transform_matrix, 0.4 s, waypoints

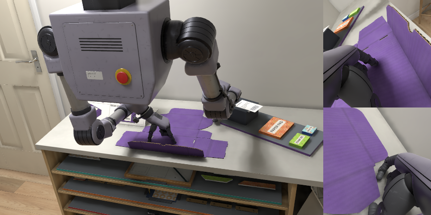R 582 -164 2, -11 -7 -99, 86 50 -13, 28, tips 15 17 108, 24 77 110, 5 43 74, -11 40 66, -27 37 59. L 345 24 12, -1 -1 -100, -18 98 0, 73, tips 16 14 122, 26 -105 124, 5 -44 74, -11 -40 66, -27 -37 60. Base. Camera -794 -419 829, 83 31 -47, 31 -95 -9
right matrix: -0.503 0.857 -0.111 0.582 0.864 0.498 -0.075 -0.164 -0.009 -0.133 -0.991 0.002; gripper: 0.028; thumb: 0.015 0.017 0.108; index: 0.024 0.077 0.110; middle: 0.005 0.043 0.074; ring: -0.011 0.040 0.066; little: -0.027 0.037 0.059
left matrix: -0.984 -0.176 -0.013 0.345 -0.176 0.984 -0.005 0.024 0.014 -0.003 -1.000 0.012; gripper: 0.073; thumb: 0.016 0.014 0.122; index: 0.026 -0.105 0.124; middle: 0.005 -0.044 0.074; ring: -0.011 -0.040 0.066; little: -0.027 -0.037 0.060
base: 0.000 0.000 0.000

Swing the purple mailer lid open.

right matrix: -0.506 0.854 -0.120 0.572 0.862 0.501 -0.076 -0.161 -0.005 -0.142 -0.990 0.019; gripper: 0.027; index: 0.023 0.074 0.110; middle: 0.005 0.044 0.074; ring: -0.011 0.039 0.066; little: -0.027 0.038 0.059
left matrix: -0.984 -0.176 -0.011 0.344 -0.176 0.984 -0.004 0.024 0.011 -0.002 -1.000 -0.001; gripper: 0.059; thumb: 0.011 0.007 0.123; index: 0.026 -0.103 0.125; middle: 0.005 -0.043 0.075
